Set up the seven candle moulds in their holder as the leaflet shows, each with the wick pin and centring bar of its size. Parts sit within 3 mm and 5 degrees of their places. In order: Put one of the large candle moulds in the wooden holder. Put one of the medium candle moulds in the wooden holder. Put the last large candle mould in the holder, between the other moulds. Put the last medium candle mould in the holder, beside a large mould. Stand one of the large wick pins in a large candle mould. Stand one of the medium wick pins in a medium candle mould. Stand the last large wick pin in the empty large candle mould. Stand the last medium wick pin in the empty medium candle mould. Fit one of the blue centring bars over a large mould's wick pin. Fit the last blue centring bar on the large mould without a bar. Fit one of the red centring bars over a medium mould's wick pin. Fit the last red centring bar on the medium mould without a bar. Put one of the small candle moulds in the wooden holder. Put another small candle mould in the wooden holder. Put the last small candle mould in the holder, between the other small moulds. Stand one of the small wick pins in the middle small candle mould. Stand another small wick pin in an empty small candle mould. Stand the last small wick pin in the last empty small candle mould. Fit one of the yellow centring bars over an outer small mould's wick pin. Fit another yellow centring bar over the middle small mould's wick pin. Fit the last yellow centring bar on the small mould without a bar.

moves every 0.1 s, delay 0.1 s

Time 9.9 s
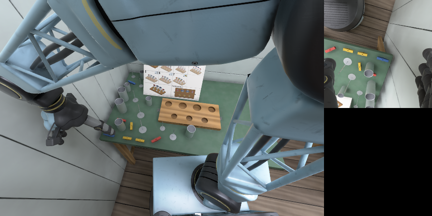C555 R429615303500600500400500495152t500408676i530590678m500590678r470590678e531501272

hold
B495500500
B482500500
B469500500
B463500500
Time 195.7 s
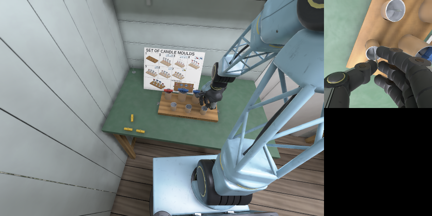C555 R570662371506598517475485596000t500487676i530505677m500509679r470504676e552502290

R500517500
R500508499
R500502499
hold
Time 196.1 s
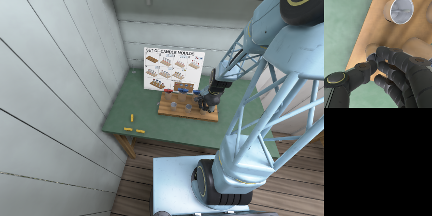C555 R570666371506598518475484596000t500487676i530505677m500509679r470504676e552503295

hold
Rt500504499i500499500m500494498
Rt500501500i500499500m500498499
Rt500499500i500501500m500501500
Rr500501500
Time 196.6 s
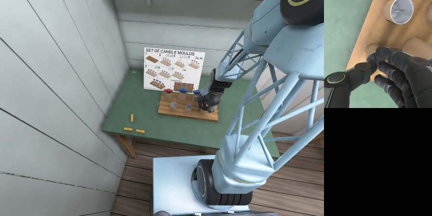C555 R570666371506598518475484595000t500487676i530505677m500510679r470504676e552503295

Rt500499500i500502500m500501500r500502500
Rt500499500i500502500
Rt500496499i500504500m500503499r500504500
Rt500493500i500509501m500507499r500509501
Rt500494500i500509501r500510501
Rt500497500
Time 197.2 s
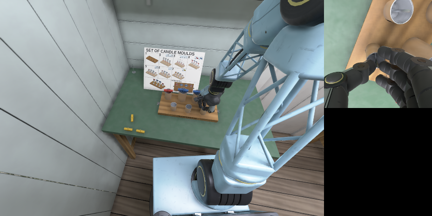C555 R570666371506598518475484595007t500483676i530509677m500513679r470508676e552503295

Ri500504500m500501500r500505501
Rt500501500
hold
hold
R500491500
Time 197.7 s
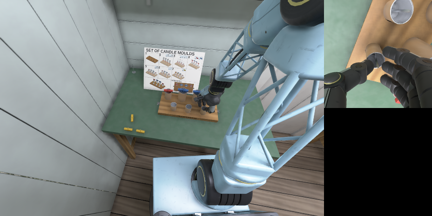C555 R570666371506598518475484595013t500480676i530517678m500517679r470516678e552503295

R497482501t500499500i500502500m500501500r500502500
R486477504500498500500t500497500i500504500m500504500r500504500
R473480509500496500500
R458483516500494500500
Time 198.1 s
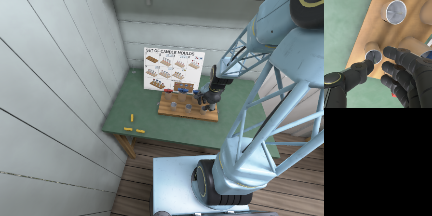C555 R567660372506598518474484595015t500480676i530518678m500518679r470518678e551502289

R447486519500493500500
R440489521500491500500
R439491522500490500500
R439492522500490500500
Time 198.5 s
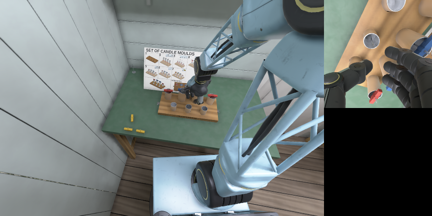C555 R547654379505598519464484592020t500478676i530521678m500521679r470520678e547502288

R439493522500490501500
R439494522500489501500
R441494524501488501500
R442494528501487500500
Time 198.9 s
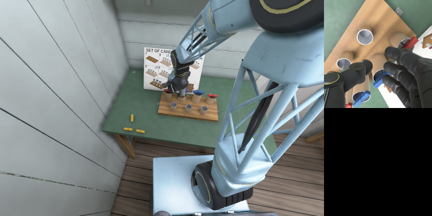C555 R521651389503598519451485586020t500478676i530521678m500521679r470520678e541504295

R443493531501486500500
R446494535501486501500
R448494537501486501500
R451493540501486500500
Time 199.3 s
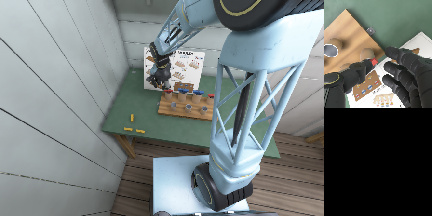C555 R495648403499598520433485573020t500478676i530521678m500521679r470520678e533509309

R452493543501486500500
R455494546501486501500
R459494548501486501500
R462494550501487501500
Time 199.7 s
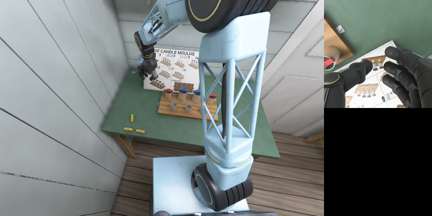C555 R477645419496598519421485560020t500478676i530521678m500521679r470520678e528516321

R465494551501488500500
R470494549501489500500
R475495546502490501500
R478495543502491501500
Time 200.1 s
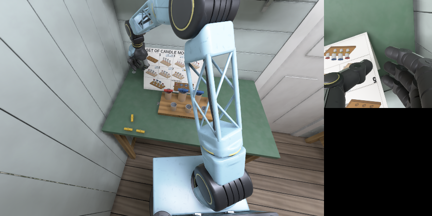C555 R460643442493598518411485543020t500478676i530521678m500521679r470520678e521531341

R478497542502491501500
R479499539501492501500
R481501536501493501500
R483502532501494500500
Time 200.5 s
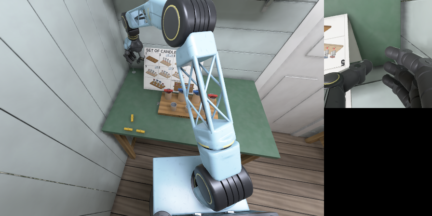C555 R451641459490598517406485531020t500478676i530521678m500521679r470520678e516545354

R484505529501494500500
R484510529502493500500
R485514530502493501500
R485521528501494501500
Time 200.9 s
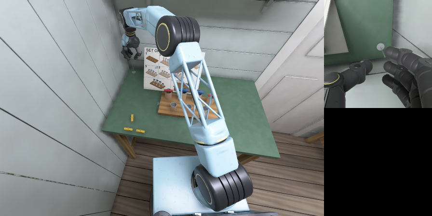C555 R445643470489598517404485523020t500478676i530521678m500521679r470520678e512556361

R487525525501494500500
R490528518501495500500
R493528511501497500500
R497525506
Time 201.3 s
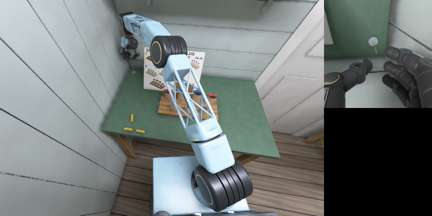C555 R439655481487598516402485514020t500478676i530521678m500521679r470520678e506578370

R499520503
R500512501
hold
hold
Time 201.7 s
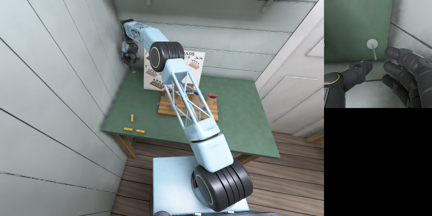C555 R438662482487598517402485514020t500478676i530521678m500521679r470520678e505580371

hold
hold
hold
R501508501t500504499i500497500m500495499r500497500
R501516502t500506499i500495500m500494499r500495500
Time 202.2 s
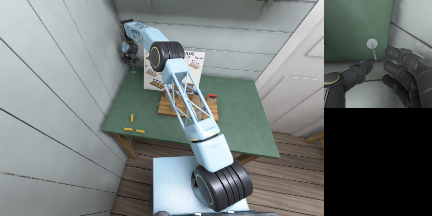C555 R438662482487598517402484514020t500478676i530521678m500521679r470520678e505580371

R501521502t500506500
R500518500t500505500i500495500m500495500r500495500
R500511499t500504500i500495500m500496500r500495500
Rt500505500i500495500m500496500r500495500
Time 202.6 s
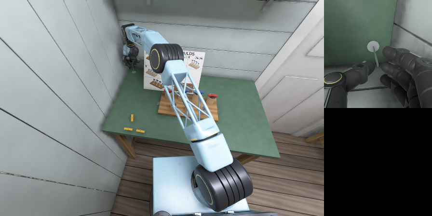C555 R438670483487598517402484514008t500484676i530515678m500514678r470515678e505583373

Rt500505500i500495500m500495500r500495500
Rt500505500i500495500m500496500r500495500
Rt500499500i500495500m500501500r500495500
Rt500502499i500500499m500499499r500500499
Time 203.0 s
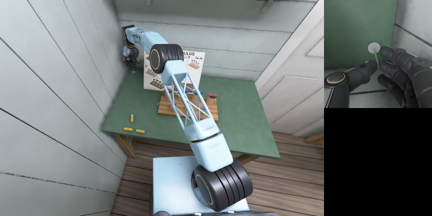C555 R438670483487598517402484514001t500487676i530510678m500512679r470510678e505583373

Rt500505497i500500499m500497498r500500499
R501497498i500500499
R501494496m500496499r500499500
R502490490m500495499
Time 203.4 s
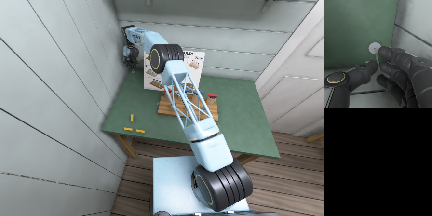C555 R438670482487598517402484514000t500489675i530509677m500512678r470508677e505583372

R503488484t500504499i500499500
R505485476500499500500m500495498
R506485470
R507486464
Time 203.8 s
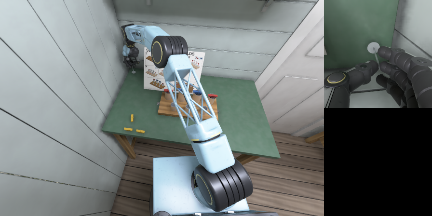C555 R440666476487598517402484513000t500489675i530508677m500512678r470507677e508571369

R508488461m500495498
R509490460
R509492459
R510493457499499500500
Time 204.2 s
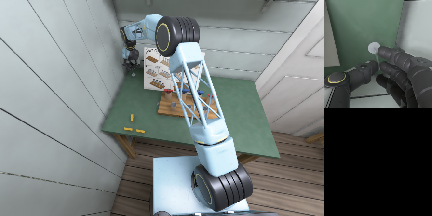C555 R443661461486597518402484513000t500489675i530508677m500512678r470507677e514553359

R511492455
R514492452499499500500
R517492449
R522492447
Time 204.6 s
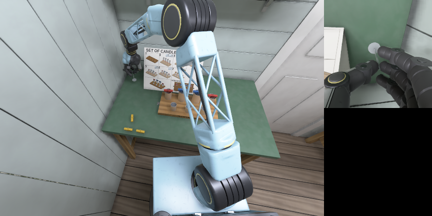C555 R448658442486597518402484512000t500489675i530508677m500512678r470507677e519537347

R526491446499499500500
R531491448
R536491450499499499500
R542492454499499499500
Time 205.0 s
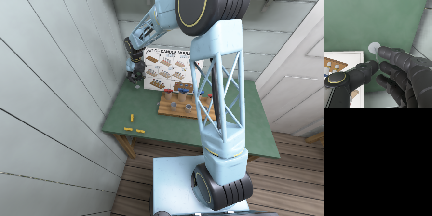C555 R460654417485597518402483511000t500489675i530508677m500512678r470507677e530519327

R545492457
R549491462
R552491466499499499500
R554492469
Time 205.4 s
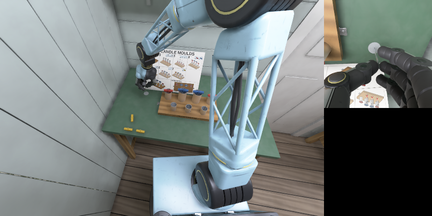C555 R477651401485597518402483510000t500489675i530508677m500512678r470507677e538511315

R555493471
R555493473498499500500
R554494475t500503499m500494498
R548496479
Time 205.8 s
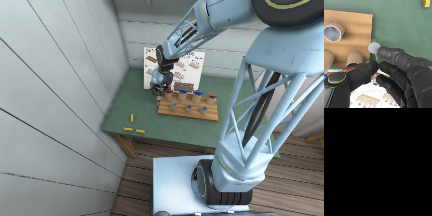C555 R502648387485597517402483509000t500489675i530508677m500512678r470507677e548503294

R540498482
R530500486
R522501490
R513502494
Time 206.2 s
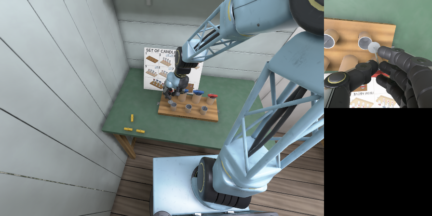C555 R518647380485597516402483508000t500489675i530508677m500512678r470507677e550501286

R507503498500500499500
hold
hold
hold
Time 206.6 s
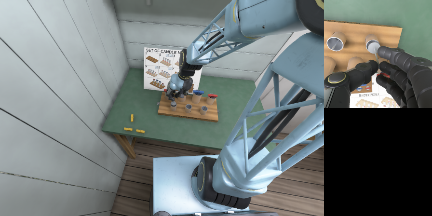C555 R520648378485598516402484508000t500489675i530508677m500512678r470507677e550501285

R501501500
R501503500
R501504501
R501504501
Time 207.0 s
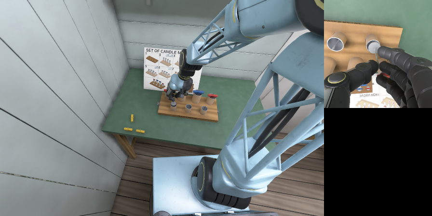C555 R521649378486598516402484508000t500489675i530508677m500512678r470507677e550502287

R501503501
R501504500
R501505500
R500507500
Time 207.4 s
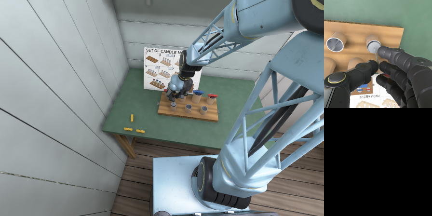C555 R521651379486598516402484508000t500489675i530508677m500512678r470507677e551502288

R500512500
R500518500
R500524500
R500528500
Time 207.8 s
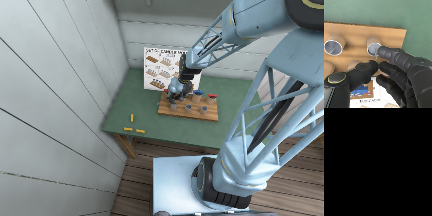C555 R521656379486598516402484509000t500489675i530508677m500512678r470507677e551503292

R500524499
R500517500
R500508500i500499500m500493497
R500503500
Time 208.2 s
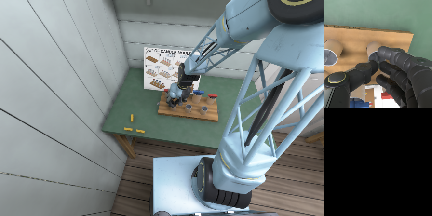C555 R521666379486598516402484508000t500489675i530508677m500512678r470507677e552506302

hold
hold
Rt500502500m500497499
Rt500501500m500500501
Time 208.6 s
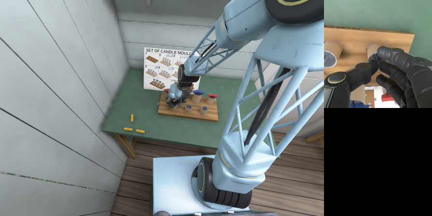C555 R521666379486598516402484508000t500489675i530507677m500512678r470507677e552506302

Rt500499500i500501500m500501500r500501500
Ri500502500
Rt500498499m500501499r500502500
Ri500503500r500502500
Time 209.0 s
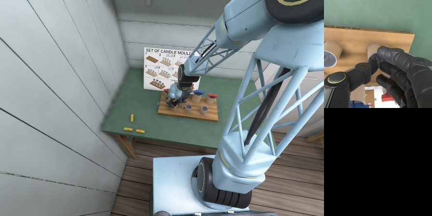C555 R521666379486598516402484508002t500488676i530507677m500513679r470508677e552506302

Rt500495500i500506500m500505500r500506500
Rt500494501i500507501m500505500r500507501
Ri500506501m500503500r500507501
Rt500497500i500504501
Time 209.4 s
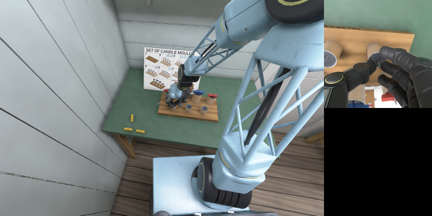C555 R521666379486598516402484508011t500483676i530514677m500517678r470514678e552506302

hold
hold
Ri500501500
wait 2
R500490500
R498481499500501500500t500498500i500502500m500501500r500502500
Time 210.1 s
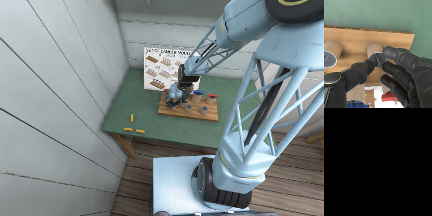C555 R521666379486598516402484508013t500481676i530517678m500518678r470517678e552506302

R489479497500505500500t500494500i500505500m500505500r500505500
R477484495499510500500t500491500i500509500m500508500r500509500
R469492494498514499500t500489500i500511500m500511500r500511500
R466499492497517499500t500488500i500512500m500512500r500512500
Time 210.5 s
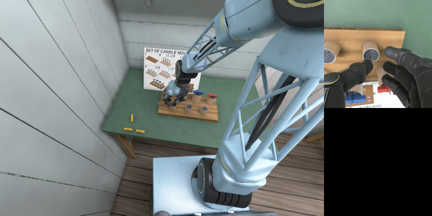C555 R515658377488598517403484518024t500476676i530522678m500523678r470522678e548503294

R464503492497518499500t500488500i500512500m500512500r500512500
R463505491497518499500t500487500i500512500m500512500r500512500
R463505491497519500500t500487500i500512500m500512500r500512500
R462506491497521500500t500489500i500510500m500510500r500510500
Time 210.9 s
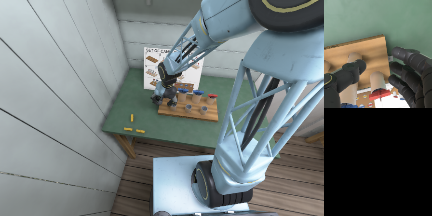C555 R502659374493599516409487540048t500464676i530535678m500535678r470535678e542504296

R460507491496523500500t500493500m500506500
R457508490496525500500
R455508490496526500500
R454508490496526501500
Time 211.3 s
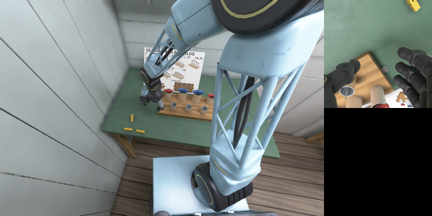C555 R486662371498599512428491568066t500454676i530544678m500544678r470544678e532507301

R455508490496526502500
R456509489497525502500
R456511490497524502500
R459518490497522502500
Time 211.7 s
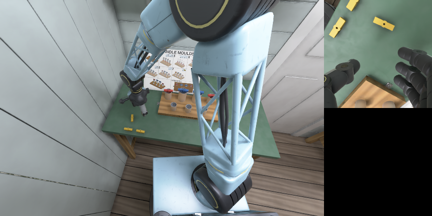C555 R464666365501600506462494592067t500454676i530544678m500544678r470544678e516512307

R465524492497520502500
R476525494498515502500
R488522497
R497514499500502501500
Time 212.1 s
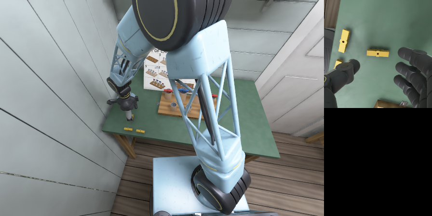C555 R452675363501600503486497599067t500454676i530544678m500544678r470544678e507517311

hold
hold
hold
R501508501t500501500i500499500m500499500r500499500
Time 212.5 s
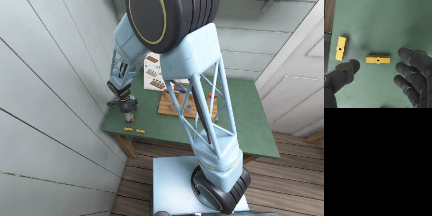C555 R451678363500600503488497599067t500454676i530544678m500544678r470544678e505519313

R502515502t500504500i500496500m500496500r500496500
R502519502t500508500i500492500m500492500r500492500
R501516500t500511500i500490500m500489500r500489500
R500509499t500502500i500499500m500499500r500499500
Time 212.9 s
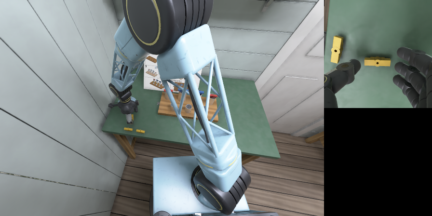C555 R451683363500600503488497599061t500456676i530541678m500541678r470541678e503521315

R500503500t500506499i500497499m500497499r500497499
Rt500499500i500498500m500500499r500498500
Rt500501500i500499500r500498500
Rt500504500i500498500m500497500r500498500
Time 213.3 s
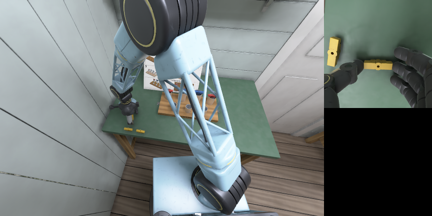C555 R451686363500600503488497599052t500461676i530536678m500537678r470535678e501522317

Rt500507499i500498500m500496500r500497500
Rt500508498i500497499r500497499
Rt500508498i500496499m500493499r500496499
R500499500m500492499
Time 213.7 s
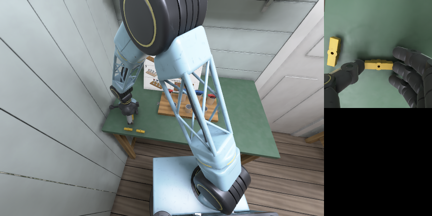C555 R451686363500600503488497599050t500464675i530534678m500538678r470533678e501522317

Rt500506499r500498500
Rm500491498
Ri500499500r500499500
Rr500499500
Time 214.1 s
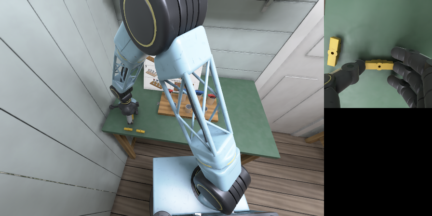C555 R451686363500600503488497599049t500465675i530531677m500538678r470530677e501522316

hold
hold
R504490501500498500500
R510479502500495500500
R525471506500488501500
